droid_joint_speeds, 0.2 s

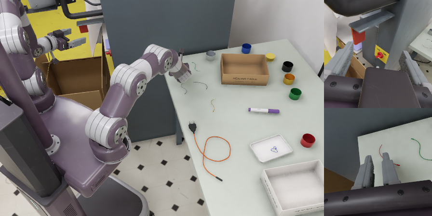R joints -2 57 30 60 116 36 35, 675 -47 65, 64 56 -53, 66 -75 0, 20. L joints 49 13 32 128 -55 -70 2, 433 357 245, 96 -6 -27, -8 -99 -7, 94. Torso joints 650. Base. Camera -290 -677 1056, 53 40 -75, 57 -82 -4

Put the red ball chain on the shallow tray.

[-0.10, 0.42, -0.28, -0.34, -0.14, -0.13, 0.26, 0.79, 0.00, 0.00, 0.00, 0.00, 0.00, 0.00, 0.00, 0.00, 0.000, 0.000, 0.000, 0.00]
